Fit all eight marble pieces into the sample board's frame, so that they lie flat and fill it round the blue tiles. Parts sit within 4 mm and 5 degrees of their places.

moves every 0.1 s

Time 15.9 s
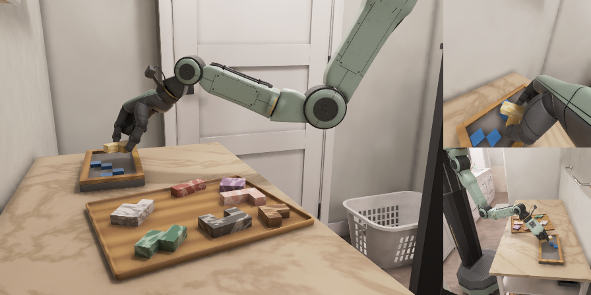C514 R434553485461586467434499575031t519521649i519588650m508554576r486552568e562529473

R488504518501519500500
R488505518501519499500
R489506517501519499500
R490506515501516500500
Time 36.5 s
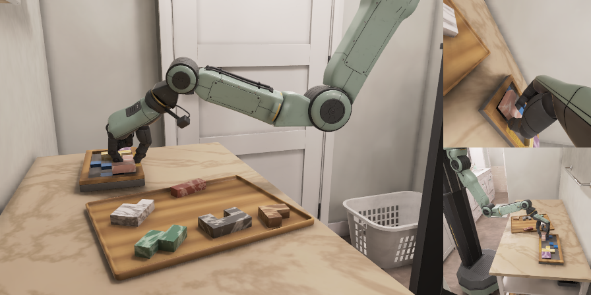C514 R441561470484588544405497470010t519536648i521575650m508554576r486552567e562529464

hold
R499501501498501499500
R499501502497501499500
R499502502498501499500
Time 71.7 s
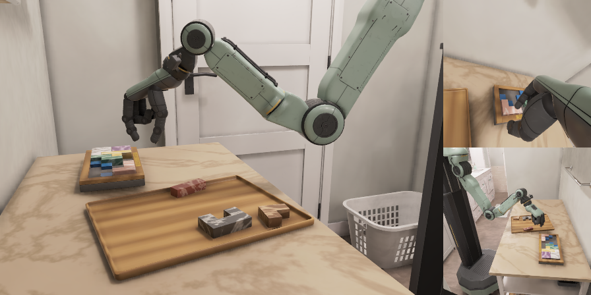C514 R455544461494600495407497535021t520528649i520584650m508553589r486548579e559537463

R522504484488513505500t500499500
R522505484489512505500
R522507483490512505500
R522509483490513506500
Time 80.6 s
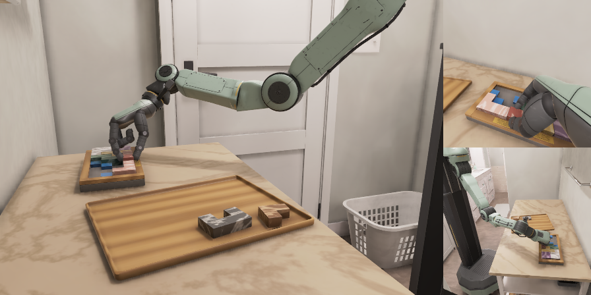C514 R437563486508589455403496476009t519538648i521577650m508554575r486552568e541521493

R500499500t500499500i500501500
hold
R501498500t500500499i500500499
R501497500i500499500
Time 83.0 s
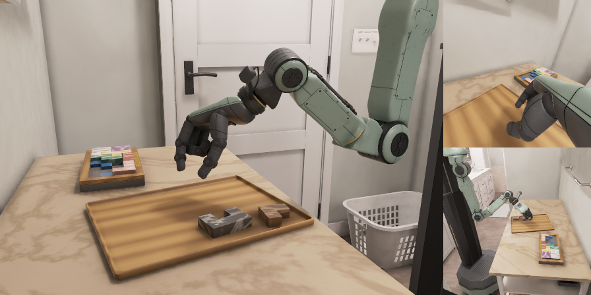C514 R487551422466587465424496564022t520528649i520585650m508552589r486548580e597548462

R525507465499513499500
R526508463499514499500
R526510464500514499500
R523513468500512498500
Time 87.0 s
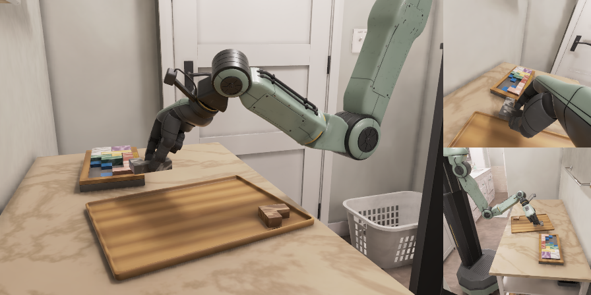C514 R460552440454587484462497592008t519538648i521577650m508554576r486552568e573542453

R464497535500504500500
R464498535501504501500
R464499534501504501500
R464500533500504501500
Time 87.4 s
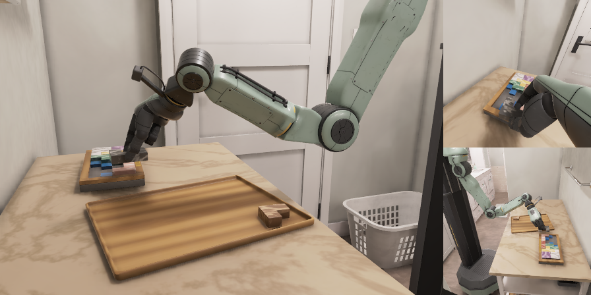C514 R444552456454588486467497594008t519538648i521577650m508554576r486552568e561538456

R465502533500504501500
R468504531501504501500
R473506525501503501500
R479509519500502501500
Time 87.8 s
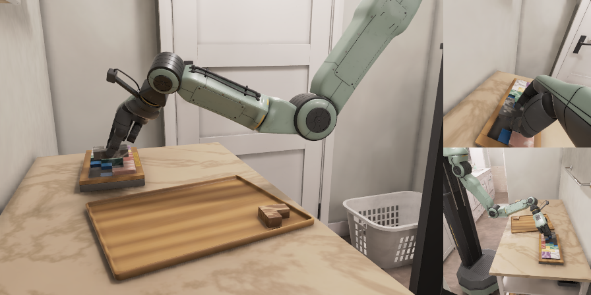C514 R430554470453588489472497596008t519538648i521577650m508554576r486552568e551532459

R487511512
R494511505500501501500
hold
hold
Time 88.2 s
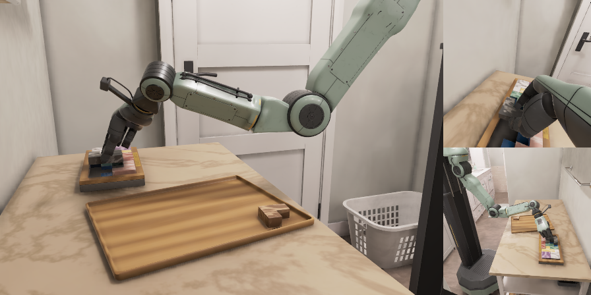C514 R426558473452587489473497596008t519538648i521577650m508554576r486552568e549531461

hold
R500500500
hold
R500501500500501499500
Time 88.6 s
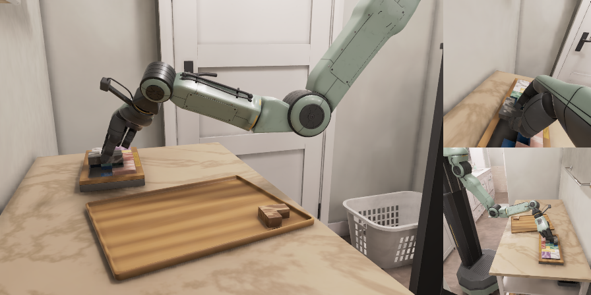C514 R426558473452587489473497596008t519538648i521577650m508554576r486552568e549531460

R500501499
R500502499
R500502500
R500503500
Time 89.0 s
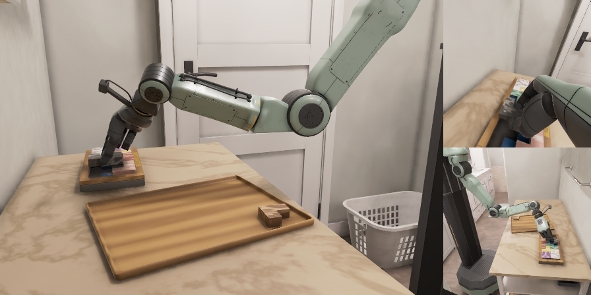C514 R426560473453588490474497597008t519538648i521577650m508554576r486552568e548530460

R500504500
R501504501
R501503501
hold
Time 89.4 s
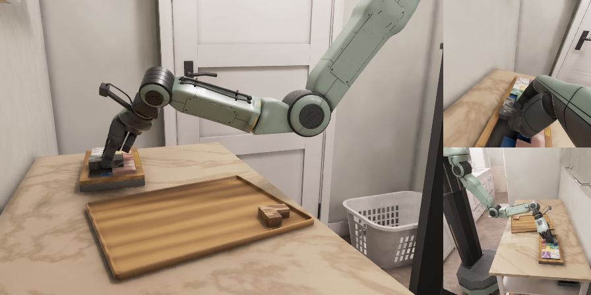C514 R426562473453588490474497597008t519538648i521577650m508554576r486552568e549531460

R500502500
R500503500
R500503500
hold
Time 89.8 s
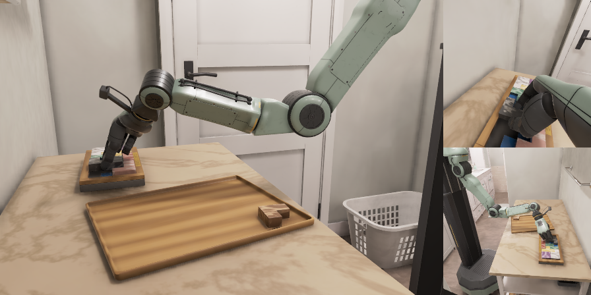C514 R426563473453588490474497597008t519538648i521577650m508554576r486552568e549531460

R501500500
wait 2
Rt504525492i504477492
Rt501506499i501494499
R500498500t500499500i500501500
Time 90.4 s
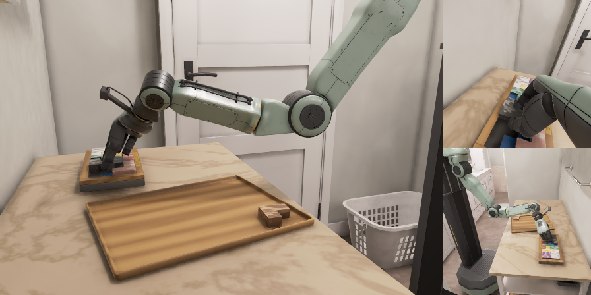C514 R426563473453588490474497597009t519537649i521577650m508554576r486552568e549531460

hold
R500498500t500500499
R500496500t500500499i500501500
R500489500t500496500i499504500
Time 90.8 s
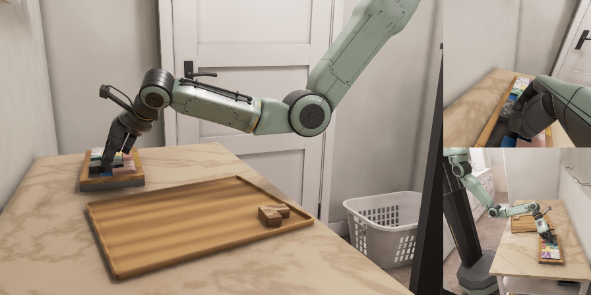C514 R426562473453587490474497597011t519536648i521578650m508554576r486552568e549531460

R502481499500500499500i499503500m500499503r500498503
R510474495501496497500t500493501i499505500m500499508r500497507
R518470489501491495500t500492500i499508500m500498509r500497508
R525475483502488492500t500489500i499510500m500500509r500498508
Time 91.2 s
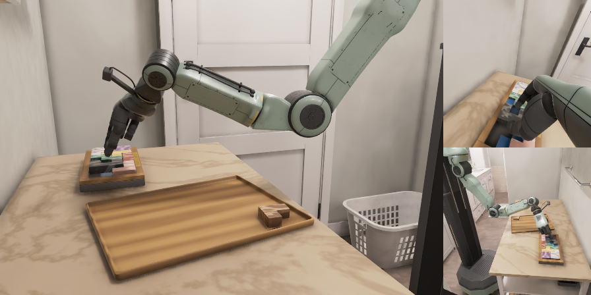C514 R430551471457589488468498595020t519529649i520585650m508552583r486549574e549531460

R530482480504486491500t501489500i500511500m500500506
R532488479504485491500t500488500i500511500m500500503r500500503
R532491478504484491500t500491500m500500502r500500502
R532493478505484491500i500504500
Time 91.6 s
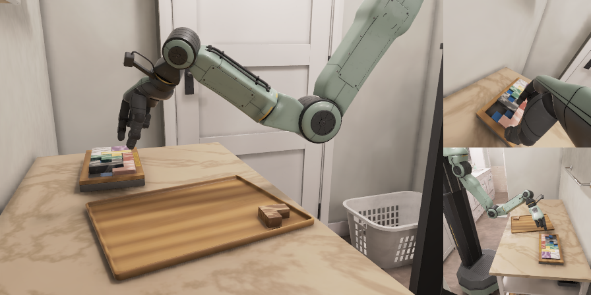C514 R445545462471595486448497585040t519516649i519598650m508552589r486548579e555535459

R532495478506485491500
R532496478506485491500
R533497477506484491500
R533498477507484492500
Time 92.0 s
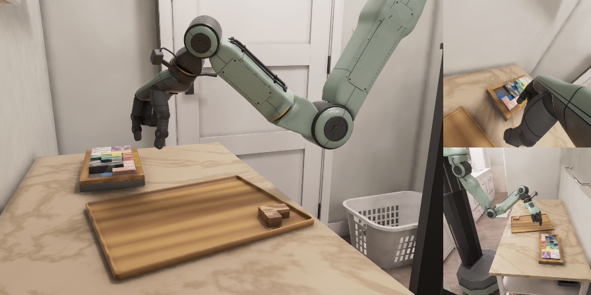C514 R460543452486599490429497570043t519514649i519599650m508552589r486548580e561537456

R533499478507484493500
R533500477507485493500
R533501477508485493500
R533501477509484494500
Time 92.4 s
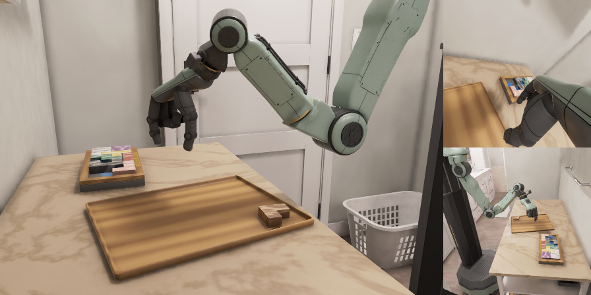C514 R475542443497600500414497552043t519514649i519599650m508552589r486548580e568540453

R534502477509484495500
R534503476508485495500
R534504477509485495500
R533504477509485496500
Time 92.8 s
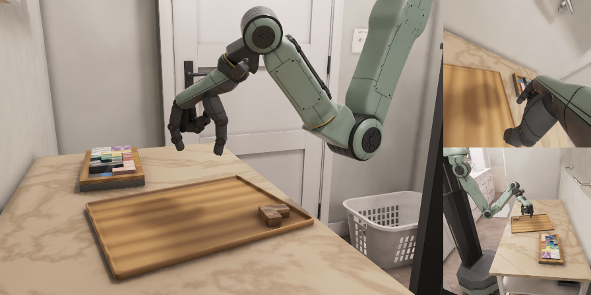C514 R490543433501599514405497530043t519514649i519599650m508552589r486548580e576543451

R534506477509485497500
R535507477510484497500
R535507476510484498500
R535509476509485499500
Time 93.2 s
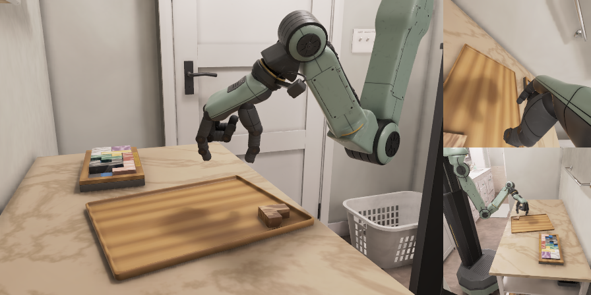C514 R505546423499596529400497506043t519514649i519599650m508552589r486548580e587546451

R534511477509485499500
R534514478509486499500
R533517479509486500500
R527520483507488500500
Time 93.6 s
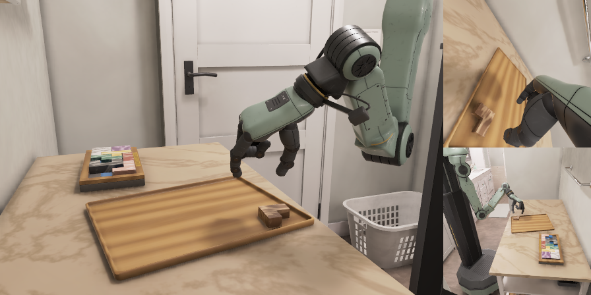C514 R520551414490590542401497483043t519514649i519599650m508552589r486548580e597548455

R521523487505491500500
R512522493502495500500
R504517498
R500510500
